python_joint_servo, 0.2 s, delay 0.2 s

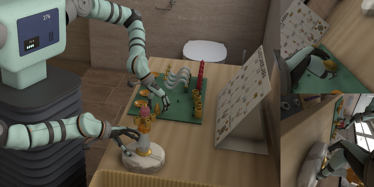R joints 40 29 -69 95 4 -28 -4, 467 35 39, 80 13 -59, -11 99 7, 79, tips 5 -7 103, 14 85 105, 3 84 105. L joints 23 70 -54 121 36 -73 105, 394 311 35, 0 0 -100, -97 -22 0, 44, tips 12 -11 105, 20 -68 106, 5 -68 106. Torso joints 290. Base. Camera 1036 -834 818, -47 74 -48, 84 55 2
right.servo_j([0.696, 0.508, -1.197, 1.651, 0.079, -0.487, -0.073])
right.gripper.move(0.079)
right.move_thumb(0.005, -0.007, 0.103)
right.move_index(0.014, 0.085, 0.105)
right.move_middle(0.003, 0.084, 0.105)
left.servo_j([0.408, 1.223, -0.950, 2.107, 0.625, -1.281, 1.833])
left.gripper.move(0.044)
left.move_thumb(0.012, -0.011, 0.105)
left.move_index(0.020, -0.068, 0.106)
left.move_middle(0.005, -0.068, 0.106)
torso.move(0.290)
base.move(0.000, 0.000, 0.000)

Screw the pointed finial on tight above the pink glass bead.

right.servo_j([0.699, 0.504, -1.202, 1.622, 0.074, -0.459, -0.078])
right.gripper.move(0.075)
right.move_thumb(0.012, -0.003, 0.106)
right.move_index(0.018, 0.084, 0.106)
left.servo_j([0.410, 1.222, -0.950, 2.105, 0.628, -1.281, 1.831])
left.gripper.move(0.034)
left.move_thumb(0.012, -0.017, 0.105)
left.move_index(0.020, -0.063, 0.106)
left.move_middle(0.005, -0.062, 0.106)
